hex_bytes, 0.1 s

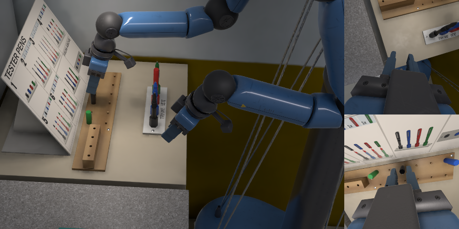R -194 1009 1272, -26 97 1, 3 0 100, 25. L 41 939 1007, -44 87 23, 46 0 89, 30. Base. Camera 1943, 3 66 75, 100 -5 0

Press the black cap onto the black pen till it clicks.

7EA7FF84E800800800BC7800800800800800800AF8800800800
